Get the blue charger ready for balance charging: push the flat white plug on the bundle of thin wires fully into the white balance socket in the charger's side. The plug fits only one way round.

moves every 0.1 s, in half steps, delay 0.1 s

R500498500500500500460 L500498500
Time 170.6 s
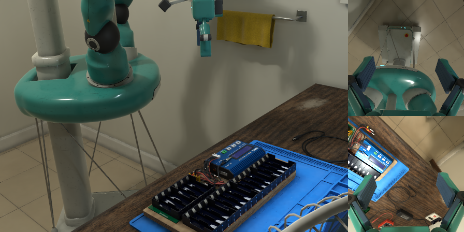C524 R516572507500600500497500600096e453497537 L534568608500600500503500400096e482502657

R498498499500498500460
R497500495497494500460
R495502491493488499500
R491504485491480498460
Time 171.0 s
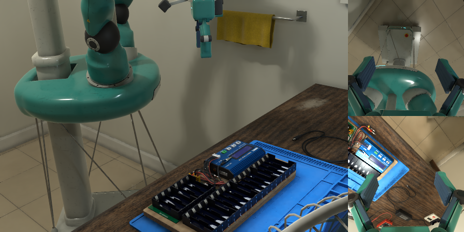C524 R516572506500600498493502600079e453497537 L534568608500600500503500400096e482502657

R490506480488474499460
R488508473486470499468
R488510473486468499500
R487512472486468499500
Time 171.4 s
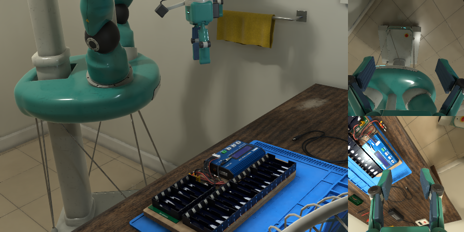C524 R514575501502599489471511595036e450496538 L534568608500600500503500400096e482502657

R488514470484466498500
R487514467484466498500
R487518467484468498500
R487524465486468499500
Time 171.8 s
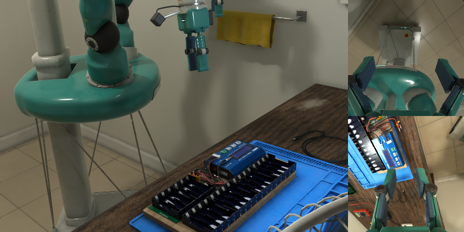C524 R511579494508597479449522583034e448496539 L534568608500600500503500400096e482502657

R489532459486466499500
R492542455484466498500
R494558452486470499500
R498576448488476499500
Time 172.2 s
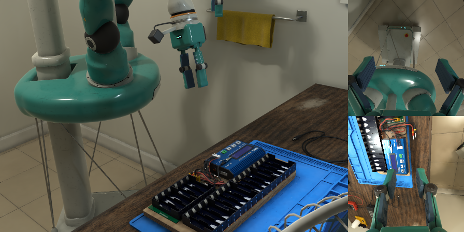C524 R509588484515595471431531566034e450497536 L534568608500600500503500400096e482502657

R504588450491482498500
R510594457 L498498499
R514588465497498500500
R516578470
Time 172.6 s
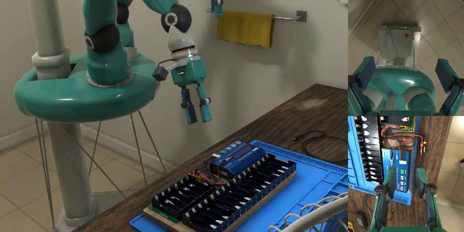C524 R511608475518594469426533558034e459505526 L534568608500600500503500400096e482502657

R512560479
R508538486
R503518492
hold
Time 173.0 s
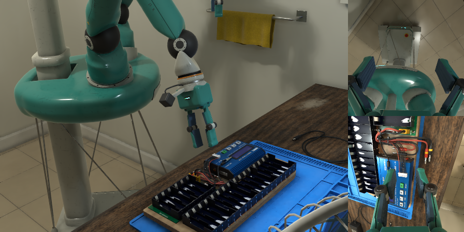C524 R513618472518593469426533558034e465511520 L534568608500600500503500400096e482502657

hold
hold
hold
hold
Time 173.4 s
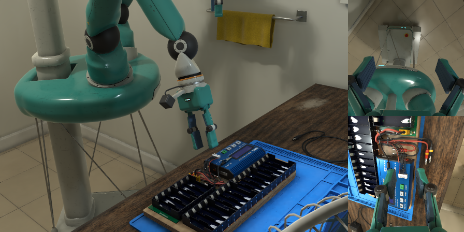C524 R513618471518593469426533558034e465511520 L534568608500600500503500400096e482502657

R498496499
hold
hold
R502498501
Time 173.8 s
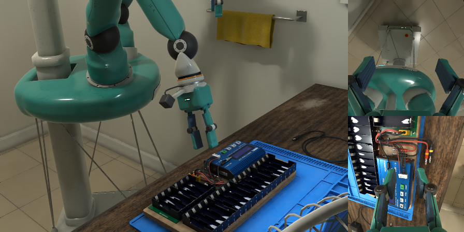C524 R513618471518593469426533558034e464511520 L534568608500600500503500400096e482502657

R508502503497500500500
R515510504496502502500
R514522498
R509528492
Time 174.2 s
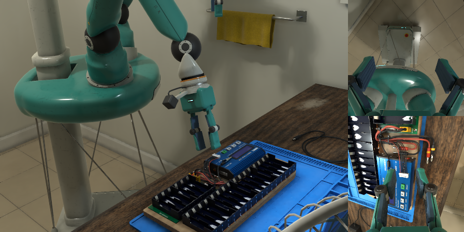C524 R516621472516593467426534558034e467513519 L534568608500600500503500400096e482502657

R503526490
R501516493
R500508497498494499500
R497502500500488497497
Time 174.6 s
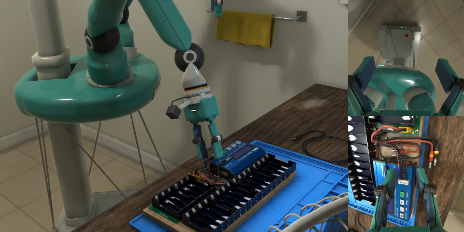C524 R516625470517593467426534558034e469515517 L534568608500600500503500400096e482502657

R494500501501486498500
R493496499501484498493
R493496499503484500500
R493496499503488500497
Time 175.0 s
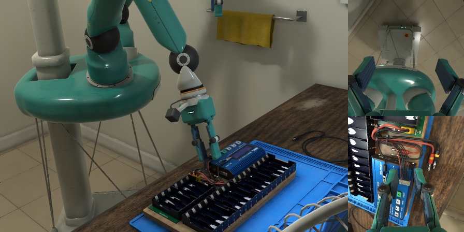C524 R515625470521593470420534550027e468515516 L534568608500600500503500400096e482502657

R496496499501490498500
R498496499500492500500
R498496499500494500500
hold
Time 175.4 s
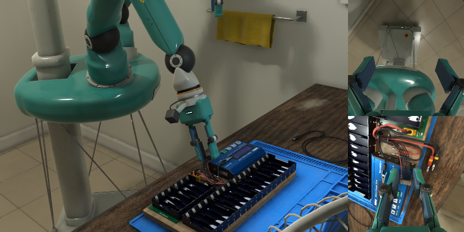C524 R515625470524593472417534544024e466515516 L534568608500600500503500400096e482502657

hold
hold
hold
R501498498500502500500
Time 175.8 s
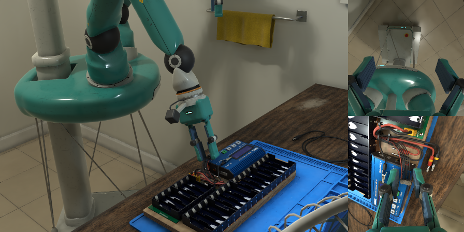C524 R514625470524593472417534544024e466515516 L534568608500600500503500400096e482502657

hold
hold
hold
R500496500500500500493
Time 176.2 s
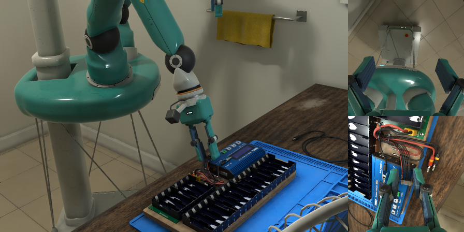C524 R515625470524593472417534544024e466515516 L534568608500600500503500400096e482502657

hold
hold
hold
hold
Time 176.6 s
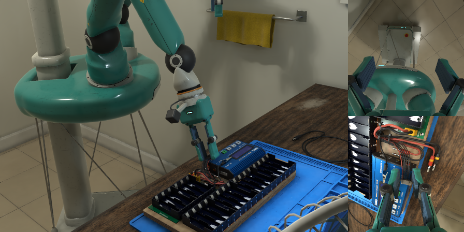C524 R515625470524593472417534544020e466515516 L534568608500600500503500400096e482502657

hold
hold
hold
R500498500500500500510
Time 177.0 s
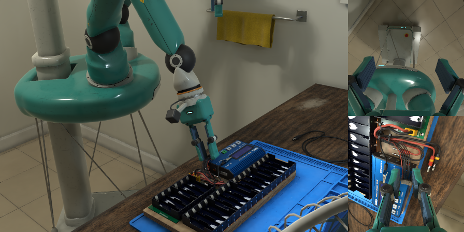C524 R515625470524593472417534544020e466515516 L534568608500600500503500400096e482502657

R500498500500500500504
hold
hold
hold
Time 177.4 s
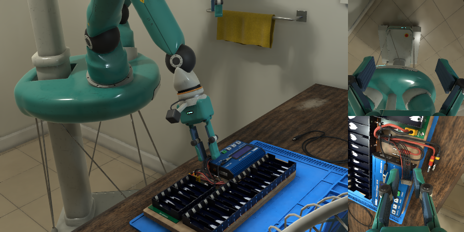C524 R515625470523593472417534544024e466515516 L534568608500600500503500400096e482502657

hold
hold
R498498499
hold
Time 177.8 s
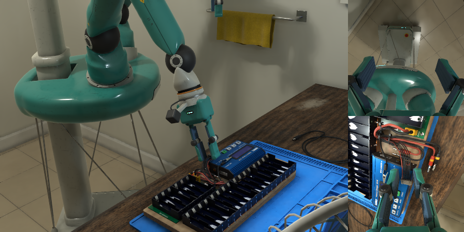C524 R515625470523593472417534544024e466515516 L534568608500600500503500400096e482502657

hold
hold
R500498500500500500493
hold
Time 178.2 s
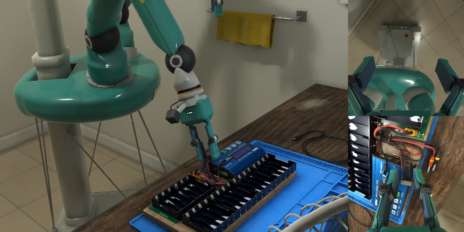C524 R515625469523593472417534544024e466515516 L534568608500600500503500400096e482502657

hold
hold
hold
hold
